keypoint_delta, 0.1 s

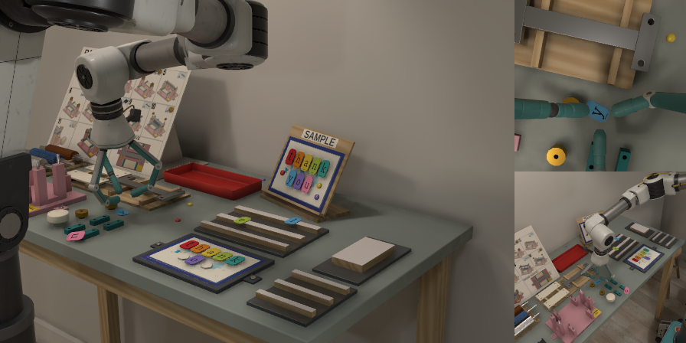R -271 497 1374, 8 98 17, 55 10 -83, 29, tips 0 -20 167, 18 10 167, -18 10 167. Base. Camera 510, 0 29 96, 100 0 0

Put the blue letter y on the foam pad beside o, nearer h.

R504500501517502490467502483t500500500i500500500m500500500 B500500500
